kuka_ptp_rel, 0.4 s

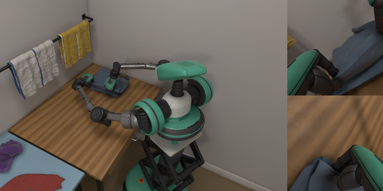R joints 100 -4 -93 56 94 -72 -57, 566 109 905, 36 -34 -87, -29 84 -45, 0, tips 14 35 124, 22 51 126, 2 50 126, -12 47 122, -28 49 109. L joints 68 32 -40 49 106 -56 -73, 720 204 905, 35 -33 -87, -43 77 -47, 3, tips 18 -32 125, 21 -50 126, 8 -49 127, -13 -47 121, -28 -88 110. Torso joints 217. Base. Camera -462 719 1952, 55 -50 -67, -61 -79 9

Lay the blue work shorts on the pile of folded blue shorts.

R: PTP_REL {A1 -0.72, A2 -0.83, A3 -0.23, A4 -0.80, A5 -0.46, A6 0.52, A7 0.04}
R: GRIP(0.0)
L: PTP_REL {A1 -0.93, A2 0.31, A3 0.49, A4 0.04, A5 0.33, A6 -0.04, A7 -0.94}
L: GRIP(0.0)
